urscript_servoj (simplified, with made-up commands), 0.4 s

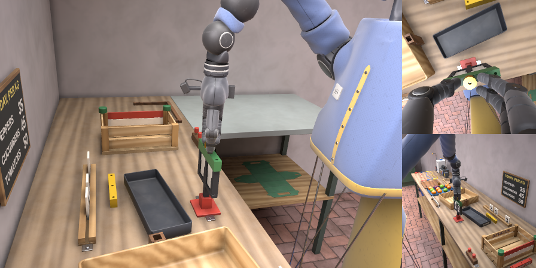R joints 138 2 -121 116 -44 32 -60, 573 139 213, 0 -1 -100, -12 -99 1, 33, tips 0 -29 176, 15 27 178, -15 27 178. Torso joints 647. Base. Camera 681 945 560, -9 -92 -38, -100 8 6
servoj([2.4087, 0.0414, -2.1132, 2.0213, -0.7748, 0.5608, -1.0451])
rq_move(199)
set_thumb([0.000, -0.029, 0.176])
set_index([0.015, 0.027, 0.178])
set_middle([-0.015, 0.027, 0.178])
set_torso([0.647])
set_base([0.000, 0.000, 0.0000])

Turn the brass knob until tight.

servoj([2.4781, 0.0039, -2.1937, 2.0346, -0.6461, 0.5751, -1.8106])
set_thumb([0.000, -0.028, 0.176])
set_index([0.015, 0.028, 0.178])
set_base([0.000, 0.000, -0.0001])
